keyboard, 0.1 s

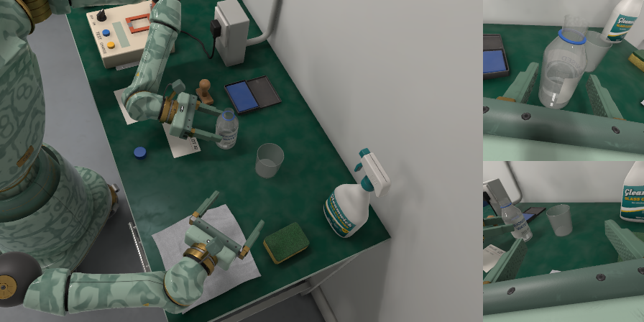R 70 805 323, 54 14 83, 84 0 -55, 110. L 25 848 579, 96 27 -9, -9 -1 -100, 68. Camera 921, 9 87 49, 100 -10 0

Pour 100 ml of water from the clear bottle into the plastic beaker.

L> d9 f3 s1
